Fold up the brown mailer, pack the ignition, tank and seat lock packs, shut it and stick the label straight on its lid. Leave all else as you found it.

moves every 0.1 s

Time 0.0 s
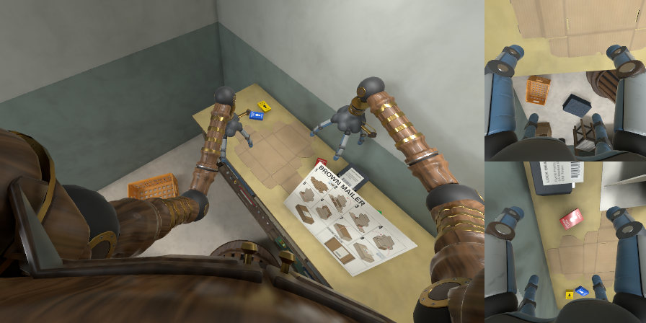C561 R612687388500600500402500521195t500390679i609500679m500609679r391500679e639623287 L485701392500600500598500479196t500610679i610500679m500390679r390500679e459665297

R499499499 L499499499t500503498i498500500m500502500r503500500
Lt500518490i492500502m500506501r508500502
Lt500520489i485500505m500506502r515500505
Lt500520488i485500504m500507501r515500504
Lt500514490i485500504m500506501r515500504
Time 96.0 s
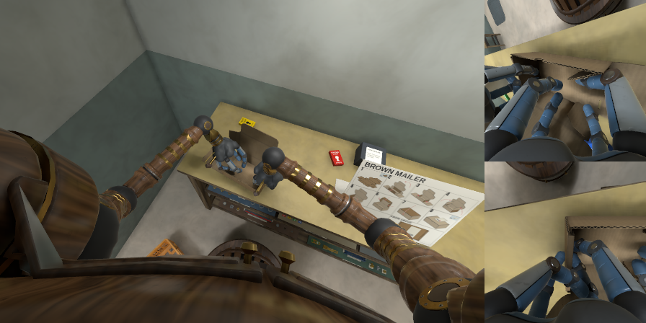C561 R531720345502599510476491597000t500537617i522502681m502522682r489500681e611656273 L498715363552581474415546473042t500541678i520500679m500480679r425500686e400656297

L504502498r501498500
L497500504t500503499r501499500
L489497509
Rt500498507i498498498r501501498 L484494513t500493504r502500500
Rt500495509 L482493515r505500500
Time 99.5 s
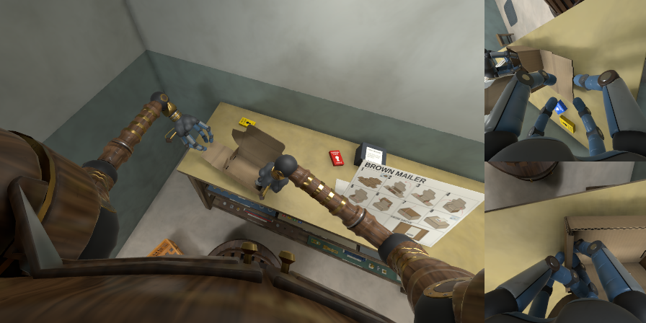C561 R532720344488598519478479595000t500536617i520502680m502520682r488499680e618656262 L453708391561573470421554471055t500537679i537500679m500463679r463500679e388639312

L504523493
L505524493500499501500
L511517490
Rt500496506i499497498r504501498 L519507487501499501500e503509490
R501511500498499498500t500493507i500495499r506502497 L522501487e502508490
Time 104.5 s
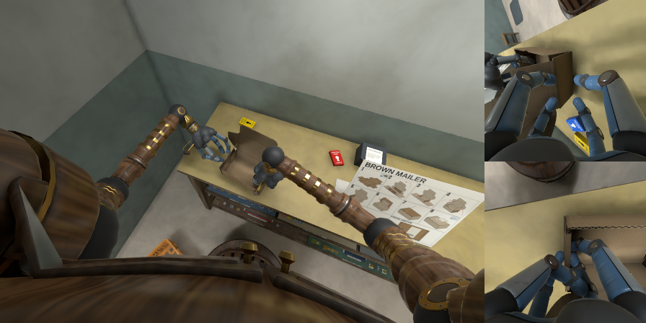C561 R531720345503600509477492597000t500535618i521500680m503519682r489498681e611656273 L477710376563571468422555470055t500537679i537500678m500463679r462500679e395650302

Rt500499506i497501498r499504499 L528492482503500504500
Rt500497508i495501497r498506500 L523495485505499508500i502499501
Rt500494509i494499496r499507499 L518499489507499512500i506496503
Rt500493509i493497496r503507498 L513503493509498515500i509494504
Rt500493508i492496496r506506496 L509505495510498516500i510496504
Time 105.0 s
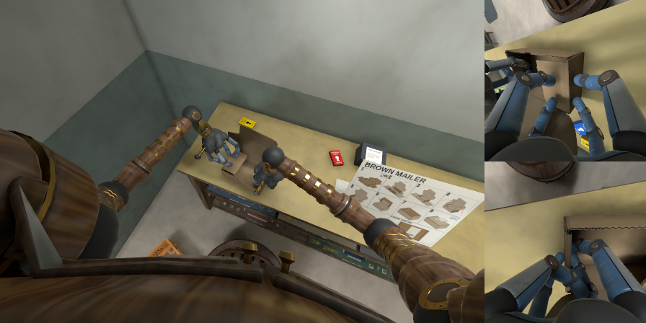C561 R531720345502600509476492597000t500534614i520501679m502519682r486500680e610656273 L486709371547586479413542474055t500537679i538496679m500463679r463500679e395652299

L506505496511498516500i509499503
L505506497511498517500i505504502
Rt500501513i499499501r506500498 L504508497511499517500i500509500
Rt500502511r507501498 L504509497510499516500i493510498
Rt500502511i498499501r506502499 L503509498509499514500i488510496
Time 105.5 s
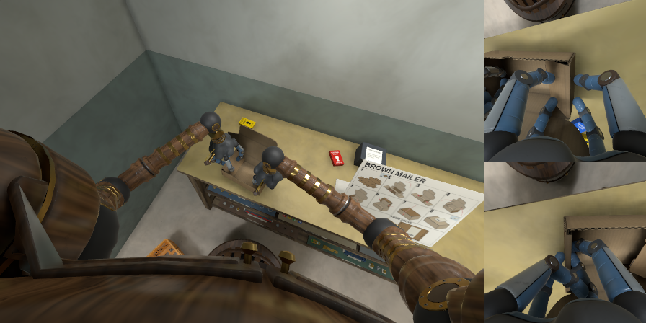C561 R531720345503600509476492597000t500536616i521501680m502520682r487499681e610656273 L487713371520598497405519477055t500537679i540502680m500463679r463500679e395650303

Rt500499515i497498500r507502498 L502508499507499511500i486508495
Rt500495516i496496498r510502495 L500505500504499506500i487504495
Rt500492514i495494496r512502493 Li490498496
Li495492498
Rt500497506i499498499r502500498 Li501490500
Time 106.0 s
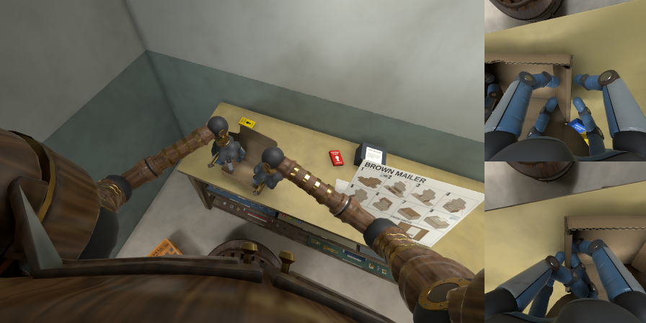C561 R531720345503600509476491597000t500535616i521501679m502520682r488499680e610656273 L487715371512599502404512476055t500537679i531500676m500463679r463500679e397650305

Rt500495509i497497499r502502498 Li508490502
Rt500494512i496497498 Li514494504
Rt500492516i495496497r505504496 Li514502504
Rt500491521i494495497r507505495 L501500499i505506502
Rt500491524i493495497r510507495 L501501499500500502500i496507500m498500501
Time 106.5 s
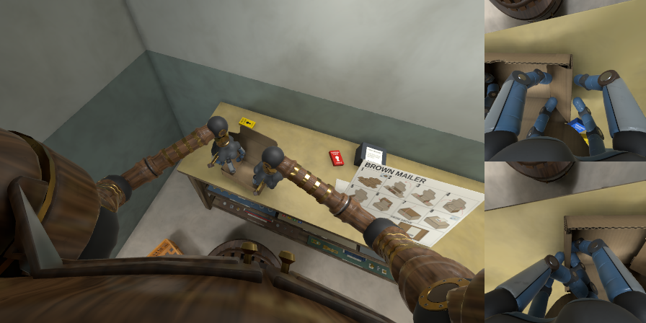C561 R531720345503600509476492597000t500534615i521500679m502519682r487499679e610656273 L487715371512599502404512477055t500537679i544497681m501463679r463500679e397650304

L501506498499500505500i493504499
L501510498498500508500m497501501e509496516
Rt500499505i498500499r503501499 L501513498498500508500i492503497
Rt500498506i497500499r505502498 L501514498499500507500i492503496m499502499
Rt500496507i496499498r507503497 L501513498m500503498
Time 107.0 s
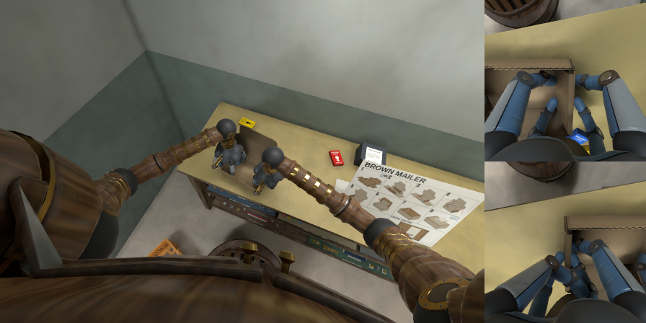C561 R531720345503600509476492597000t500535615i521501680m502519682r488499680e610656273 L487721370500600499403500477055t500537679i534501677m498463679r463500679e401649310

Rt500495511i495498497r510504495 L500510499i497502498m501501498
R502510498t500493515i494497497r511505494 L495505502i502501501m502499500
Rt500493519i493496496r512507493 L492500505i506501503
R503510497 L489499507i506502503
R504510496 L489500506i504506503m498500500
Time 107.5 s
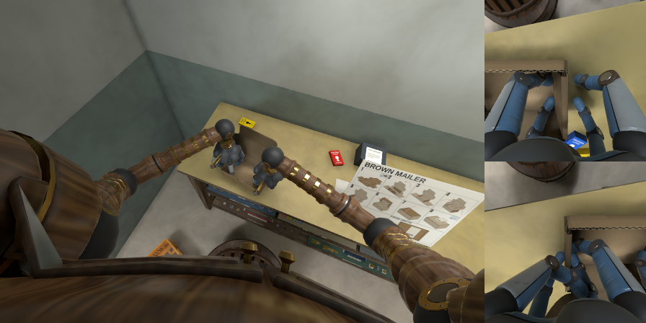C561 R531720345503600509476492597000t500535615i521501679m503519682r489499680e610656273 L484722371501600499403500477059t500537679i541494679m505459680r463500679e400649310

Rt500499508i498499500r503502499 L490500506i501510502m493504499
R505511497t500496509i497497500r504502498 L490500506i496510501m490509497
R505511496t500494511i495496499r506502496 L488500507i490510499m490514495
R506510496t500493511i494493497r507503495 L487499507i487510496
R506510496t500493513i493492497r508503495 L488499507i486510495m490514495
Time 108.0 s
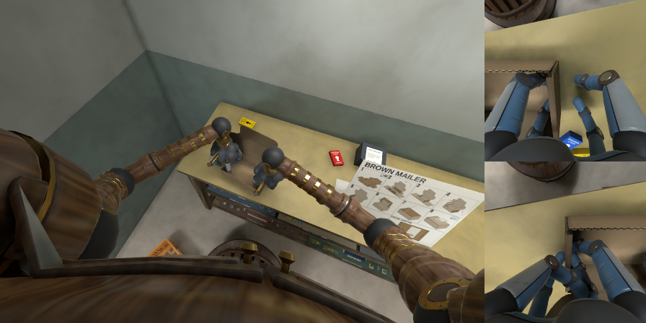C561 R532720344503600509476492597000t500534614i521502680m503519682r489499679e610656273 L481722373501600499403501477057t500537679i539496680m503461679r463500679e399648310

Rt500492516i492491495r509504495 L491499506i498505498m496503499
Li497507498m494503500
L493499504i496510497m490506499
Li491510497m490510498
Li488510496m490513496
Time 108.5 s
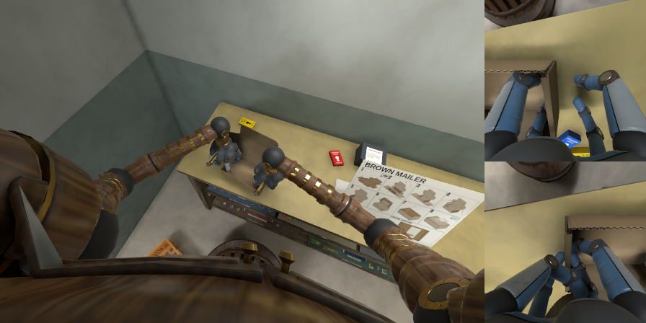C561 R532720344503600509476492597000t500533613i522501679m503519682r489499679e610656273 L480722374501600499403501477059t500537679i542495680m505459680r463500679e398648309

Rt500501510i497499499r502501500 L494500503i486510495m490514495
Rt500500512i495498498r503502499 L494503503i486510495m490514495
Rt500498516i493496498r504502499 L496504502
R503510498t500493519i491493497r506502498 L499502500
R501510500t500492520i490490496r507502497 L501500499
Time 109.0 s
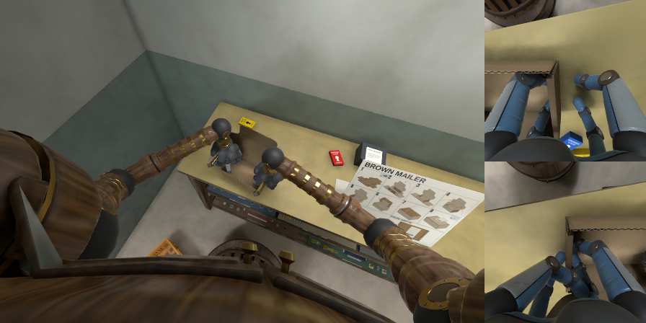C561 R531720345503600509476492597000t500536615i521502680m503520682r489499680e610656273 L481723373501600499403501477054t500537679i537499679m501464678r463500679e399649309

R499510500t500492520i489490495r507502496 L503498498
R499510500 L504496497i501500501m500498501
R499510500 L505491496i505498502m502493502
L506484496i509495503m504489503
Rt500499505i499501499r502503498 L506475496i504498501m502495501
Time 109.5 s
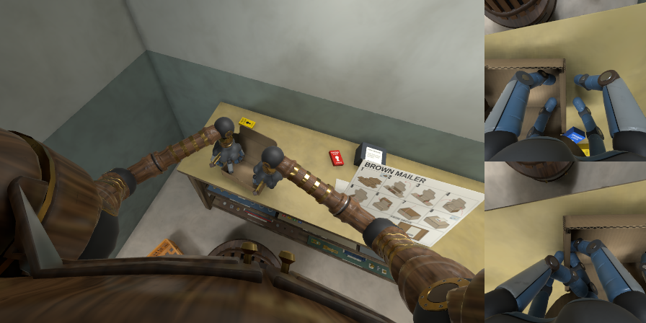C561 R531720345502600510477491597000t500535617i520499680m502518681r488497680e610656273 L484719371500600500403500476057t500537679i539499680m501461680r463500679e400649310

R500511498t500498507i500502498r504506497 L504468497i500500499m500501500
R500508499t500496507i502502499r506509496 L505465497i497502499m499504499
R500505499t500494509i501500498r508510495 L508469494
R500502499t500493509i499499499r511510494 L512480489
R500501500500498499500t500493511r513510493 L513491486499499500500e507500505
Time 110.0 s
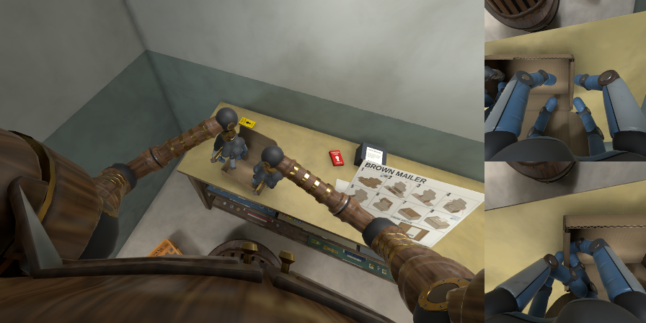C561 R531719345503600508476493597000t500532616i521501678m502517681r488498680e609656273 L488703367500600500403500476056t500537679i538500679m501462679r463500679e400647313

R502501503500495500500 L508497488500495500500
R504501506500492500500 L501499491500491500500
R505501508500490500500 L498500492500490500500e497499499
R505502509501490500500 L498500493500491500500e493492506
R503504505501494500500t500505506i497499500r503504498 L499500496500495500500e496494506
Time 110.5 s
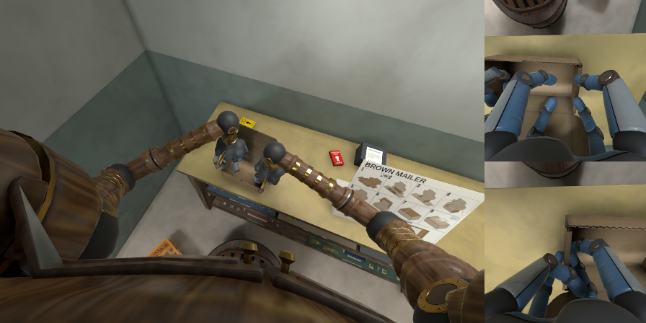C561 R532719349502600508462493592000t500531616i522501679m503517681r488498680e612653277 L489703363500600500408500462056t500537679i537500679m501462679r463500679e399647313

R502506500t500506505i494497500r504507497
Rt500505505i494496500r506509496
R502505499500499500500t500501505i494494499r509510495
Rt500498505i493492498r511510494
Rt500494505i493490496r513509493
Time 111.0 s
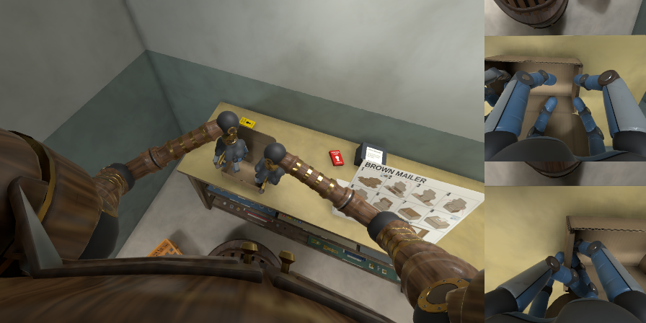C561 R532719348501600509461492592000t500536618i520502681m502519681r488499680e613652277 L489703363500600500408500462056t500537679i537500679m501462679r463500679e399646313

Rt500493507i506496500m500506500r494504501
Rt500493507m500506500
Rt500493510i506498500r494506501
Rt500494513i506500500m499506500r494505500
Rt500495512i506503499m500507500r494503500
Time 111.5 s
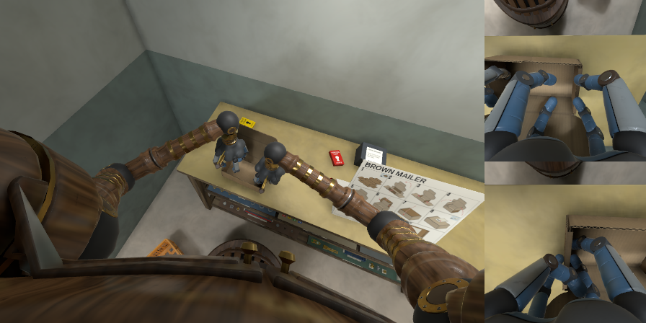C561 R533719349502600509461492592000t500532616i528500680m502526681r480503680e613652277 L489703363500600500408500462056t500537679i537500679m501462679r463500679e399646313

Rt500496512i506503500m500508501r494499501
Rt500497511i508502501m500510502r494495500
Rt500498511i510501502m500508502r494496500
Rt500498511i508500501r494498500
Rt500498511r494500500
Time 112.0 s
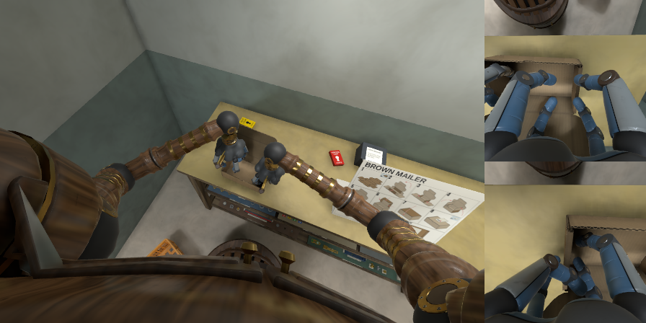C561 R533719349502600509461492592000t500533619i539502681m502537683r471499681e613652277 L489703363500600500408500462056t500537679i537500679m501462679r463500679e399646313

Rt500498512r494500500
Rt500498513r493500500
Rt500498513r492500500
Rt500497512r493500500
R501502499500501500500t500495509 L501501500
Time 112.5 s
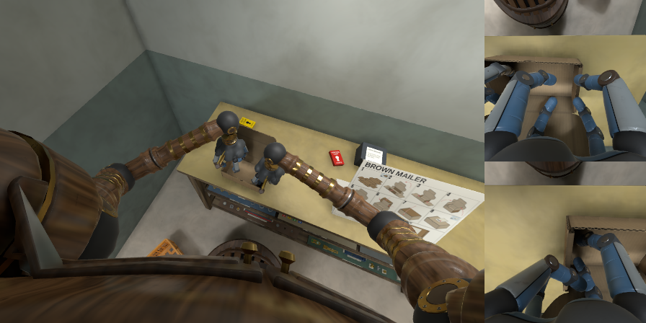C561 R532719349502600509461492592000t500536626i540502681m502537683r462499681e613652277 L489703363500600500408500462056t500537679i537500679m501462679r463500679e399646313

R501491499500502500500t500494508 L501505502500502500500
R499478497500503500500t500494508 L501508503500504500500
R497465494500503500500t500500499m500502499 L501508503500504500500
R495460491500503500500t500503490i501499499m499505499r499500499e500494509 L500507502
R494466491t500504489i501498499m499506499r498501499 L500509500r499499501
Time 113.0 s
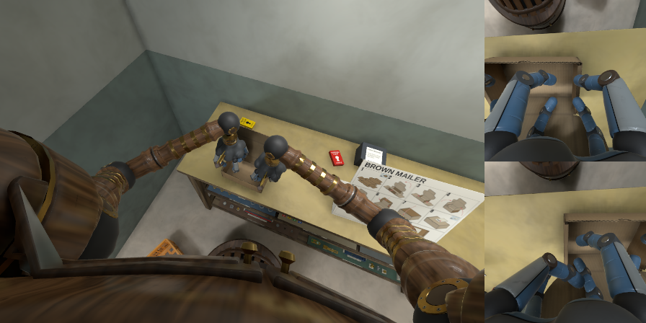C561 R531704346502600509466492594000t500532627i541502680m501540682r460499680e613652279 L489706365499600500406499466055t500536678i537500679m501462679r464500678e399646314

R494477492t500502493i502498499m499505499 L501511500t500502501r498498502
R497490496t500501497i501499499m499503498 L501513500t500504502r496499503
R499498499m499501498r499500499 L500514500t500506503r495499503
Rt500501500m499499498 L500514500t500507503r494500503
Rt500500499 Lt500508504
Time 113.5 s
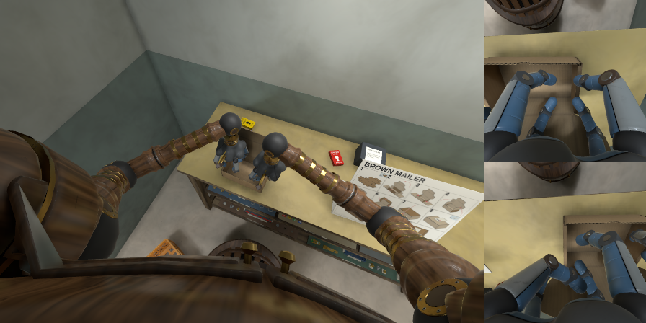C561 R530700345502600509466492594000t500534622i542500679m500542679r458500679e612651281 L489707366497600501406498465055t500536678i537500679m501462679r465500678e400646316

L501514499499501497500
hold
hold
hold
R499499501
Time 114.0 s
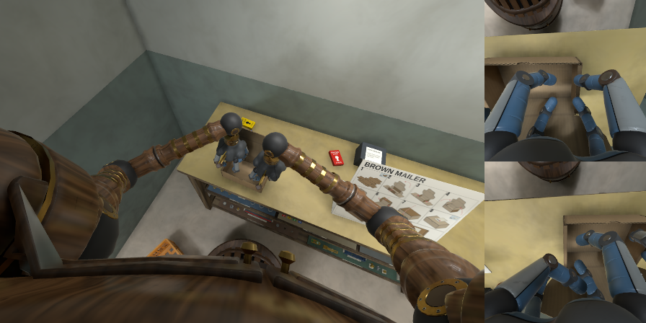C561 R530700345502600509466492594000t500534621i542500679m500542679r458500679e612651281 L489707366496600500406497466055t500537678i537500679m501462679r465501678e400645316

Rt500500501
hold
hold
R509499494t500496509i494500500m500493500r507500501 L500501500t500501501r498499501
R520497487499500500500t500463544i492500500m500491500r509500500e518497487 L498489501r499500501
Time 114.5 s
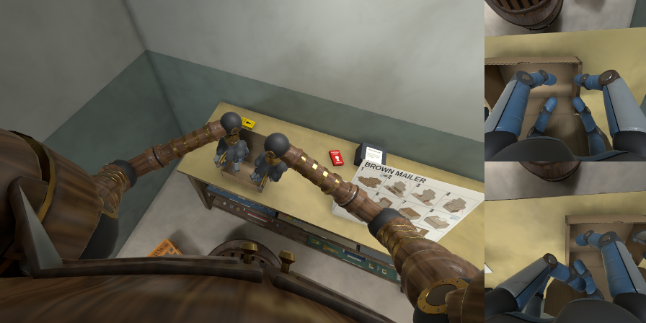C561 R532700343502600509466493594000t500531629i539500679m500539679r461500679e613651279 L489706365497600500406498466057t500538679i537500679m501462679r463500679e400645316

R531495480498500500500t500435553i498500500m500498500r502500500e535485488 L488479504t500499499r501500499
R539495474498500500500t500437539i507500500m500508500r493500500e542480482 L476474507t500504499i505500500m500495500r496500500
R544495471497500500500t500453515i514500500m500515500r486500500e539485472 L462482511501499498500t500511500i511500500m500489500r489500500
R544495473t500470504i517500500m500517500r483500500e534488467 L453492515t500516501i516500500m500484500r483500501
R545495485497503500500t500477501i518500500m500518500r482500500 L449498517501500499500t500517500i518500500m500483500r481500500
